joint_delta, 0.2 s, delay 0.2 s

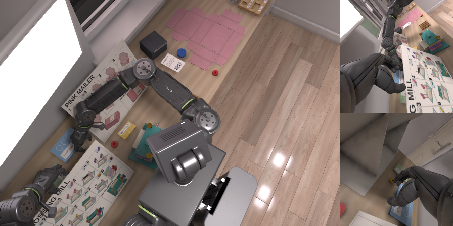R joints 92 19 -107 86 113 -42 -32, 499 60 106, -2 -1 -100, 4 100 -1, 40, tips 12 13 104, 20 65 105, 5 66 105, -8 34 56, -18 33 50. L joints 134 74 -111 120 124 -68 -23, 401 221 323, 0 0 -100, -38 92 0, 40, tips 12 -13 104, 20 -66 105, 6 -66 105, -8 -34 55, -18 -33 50. Torso joints 681. Base. Camera 44 120 1178, 18 -34 -92, -86 -52 2

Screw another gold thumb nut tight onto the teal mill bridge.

R402325527273502489417499t500500500i500500500m500500500l500500500 L499500499502499502501499t500501500i500500500m500500500r500500500l500500500 T502 B500500500
